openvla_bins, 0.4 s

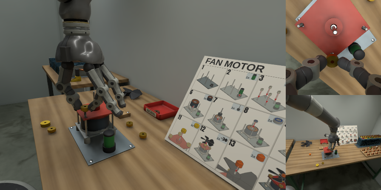R -158 22 449, -1 95 32, 99 6 -15, 18, tips 0 -23 176, 30 95 176, 0 18 178, -30 102 174. Camera 1111, 5 -94 -33

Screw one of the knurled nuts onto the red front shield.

127 135 130 128 128 128 5 128 128 128 128 128 128 128 128 128 128 128 128
